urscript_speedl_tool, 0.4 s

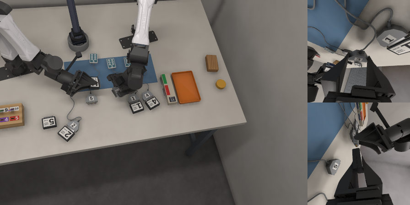R -96 1089 610, 91 30 -29, 34 -94 7, 16. L 14 1125 602, -52 82 -23, 58 14 -80, 52. Camera 1984, 13 89 44, 99 -15 0

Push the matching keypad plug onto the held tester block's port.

speedl(in_tool([0.002, -0.004, 0.057, 0.02, 0.01, 0.01]), a=5) # right
rq_move(234) # right
speedl(in_tool([0.003, -0.027, -0.008, 0.37, -0.53, 0.83]), a=5) # left
rq_move(112) # left
